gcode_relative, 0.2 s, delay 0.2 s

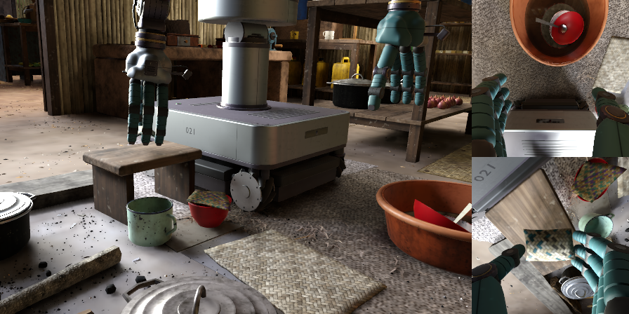R 19 -464 247, -5 -8 -100, 85 -53 0, 120, tips 0 -78 232, 37 65 235, 0 71 235, -37 68 235. L 552 0 366, 0 0 -100, 0 -100 0, 202, tips 0 120 232, 37 -117 234, 0 -117 234, -37 -117 234. Camera 1002 -1168 478, -64 73 -25, 74 67 3

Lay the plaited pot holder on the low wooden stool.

T1 G91 G1 X-0.6 Y-0.2 Z-10.5 A-0.5 B-0.4 C0.0 S105.0
T1 M100 (thumb) 0.0 -4.9 0.0
T1 M100 (index) 0.0 2.6 0.2
T1 M100 (middle) 0.0 4.2 0.1
T1 M100 (ring) 0.0 3.1 0.2
T2 G91 G1 X0.1 Y-0.5 Z-0.1
